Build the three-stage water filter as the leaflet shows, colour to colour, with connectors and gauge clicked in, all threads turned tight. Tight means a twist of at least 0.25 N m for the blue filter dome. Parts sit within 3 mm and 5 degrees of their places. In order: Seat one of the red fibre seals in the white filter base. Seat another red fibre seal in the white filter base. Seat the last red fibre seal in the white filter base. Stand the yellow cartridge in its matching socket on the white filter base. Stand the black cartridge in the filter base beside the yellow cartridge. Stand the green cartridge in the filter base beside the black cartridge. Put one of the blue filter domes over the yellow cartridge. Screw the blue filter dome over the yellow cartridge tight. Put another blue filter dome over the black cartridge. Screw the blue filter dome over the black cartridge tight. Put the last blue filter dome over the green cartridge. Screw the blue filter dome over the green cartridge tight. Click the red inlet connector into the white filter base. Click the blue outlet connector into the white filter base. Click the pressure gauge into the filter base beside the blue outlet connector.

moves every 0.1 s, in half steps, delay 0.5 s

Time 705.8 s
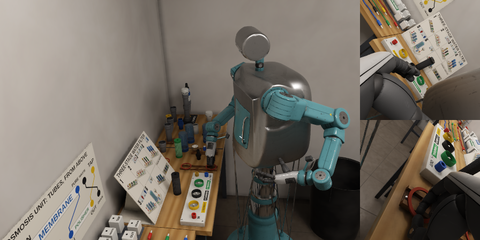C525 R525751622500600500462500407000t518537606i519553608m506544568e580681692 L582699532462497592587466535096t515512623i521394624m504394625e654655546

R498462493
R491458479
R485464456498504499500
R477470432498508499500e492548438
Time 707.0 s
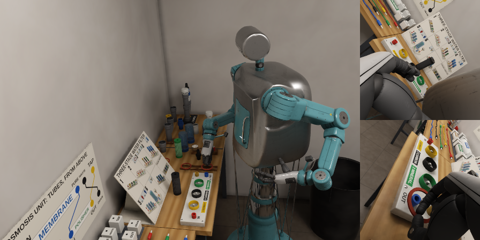C525 R517736597501600500454500411000t518537606i519553608m507545564e575694671 L582699532462497592587466535096t515512623i521394624m504394625e654655546

R466504395499512502500e417492440
R466506397498512499500e430486429
R466508397498512499500e451482414
R469510402498512499500e454476419
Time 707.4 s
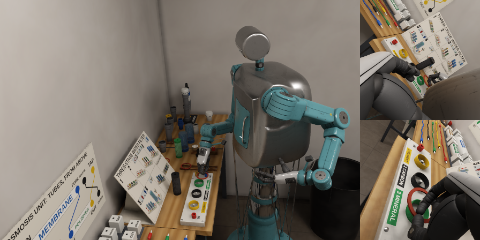C525 R510735574501600500445500416000t518537606i519553608m507545564e565698651 L582699532462497592587466535096t515512623i521394624m504394625e654655546

R474510414499510502500e448472434
R478512436499508502500e453472454
R488518461e465478476
R495518482e477488492
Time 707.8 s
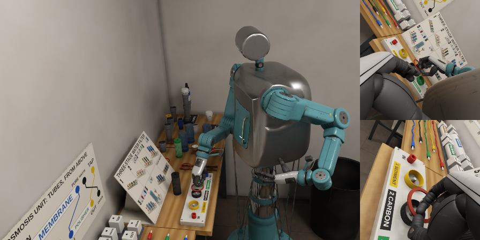C525 R503736552501600500438500422000t518537606i519553608m507545564e551696635 L582699533462497592587466535096t515512623i521394624m504394625e654655546

R497512495498500499500e490496499
R500504500
hold
hold
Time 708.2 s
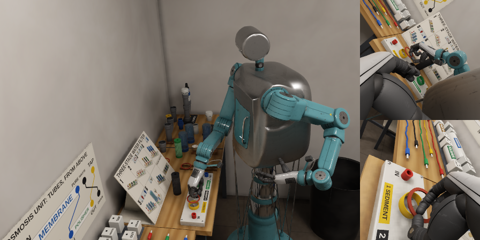C525 R498739538500600500434500425000t518537606i519553608m507545564e541690624 L582699532462497592587466535096t515512623i521394624m504394625e654655546

R502504501499500502500
R504510499499502504500e499500504
R504514499e493498504
R500512500499500502500e489496503
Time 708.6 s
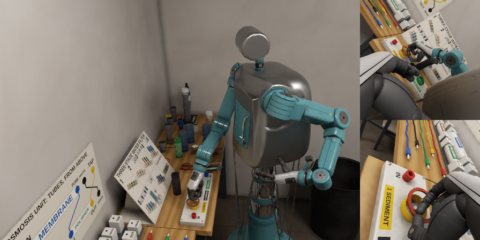C525 R498740537500600500433500425000t518537606i519553608m507545564e540689624 L582699533462497592587466535096t515512623i521394624m504394625e654655546

R498508499e489496503
R500506500e489494503
Re493496502
hold
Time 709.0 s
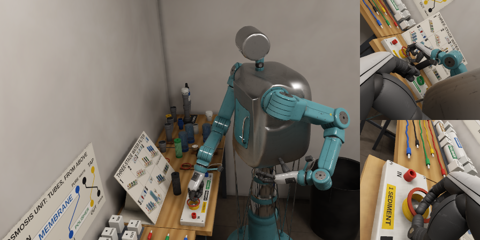C525 R498742537498600499433498426000t518537606i519553608m507545564e539689624 L582699532462497592587466535096t515512623i521394624m504394625e654655546

hold
R500498500t500502500i500498499
Rt500501500i500499500e489496503
R500496500t500499500i500501500
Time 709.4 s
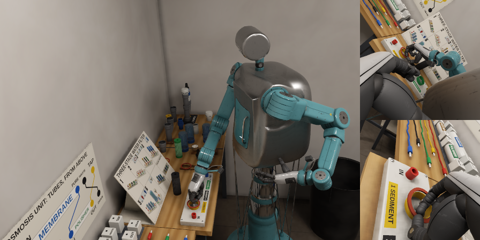C525 R498743537498600499433498426000t518537606i519553608m507545564e537688625 L582699532462497592587466535096t515512623i521394624m504394625e654655546

Rt500498500i500502500e484492504
R500496500t500497500i500503500
R498494499t500493501i499508500m500499503e483492502
R497492495t499489501i498513500m500499506e480490497
R492492490t499485500i498516499m500500506e480486490
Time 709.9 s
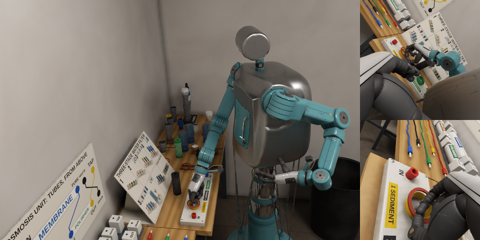C525 R498743537498600499433498426000t518537606i519553608m507545564e536688625 L582699532462497592587466535096t515512623i521394624m504394625e654655546

R488496484501500498500t498484502i498517500m500500506e482482483
R486498482501500496500t498490501m500500505e482480476
R484500481t498495500e482480476
R486500484t499499499e485482479
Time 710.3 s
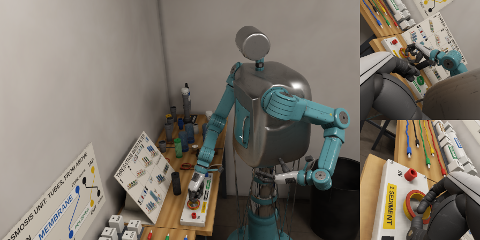C525 R498742537498600499433498426007t517530607i518561608m507544567e533686626 L582699533462497592587466535096t515512623i521394624m504394625e654655546

R492500492t501500499e491490487
R497500497e497496495
Re499500498
hold
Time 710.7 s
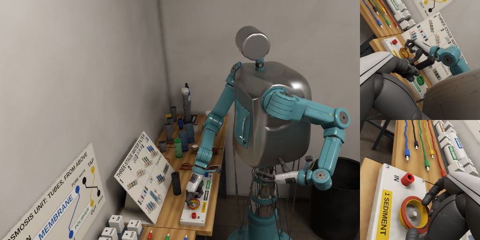C525 R495741533500600500433499426029t515516608i516577608m507544573e529682622 L582699532462497592587466535096t515512623i521394624m504394625e654655546

hold
R500502500502500499500
R500506500e492494498
R501508498e490492499
R500512500e492494500
R500512500e494494498
